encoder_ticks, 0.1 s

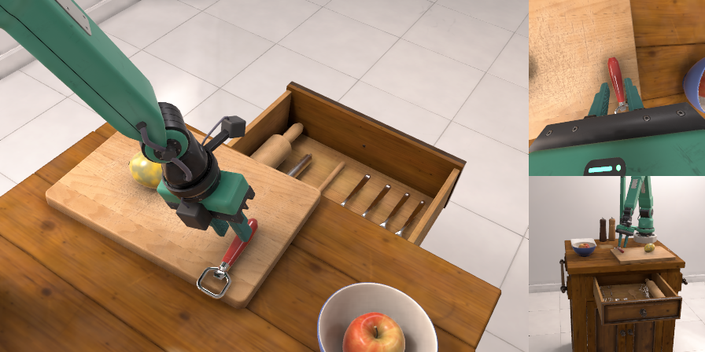R joints -8 15 133 8 -47, 408 54 957, 41 5 -91, 75 -59 30, 28. Camera 302 -461 1607, 19 67 -72, 98 -19 8
1962,2223,3560,2135,1515,28

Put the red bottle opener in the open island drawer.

1963,2273,3544,2099,1514,31
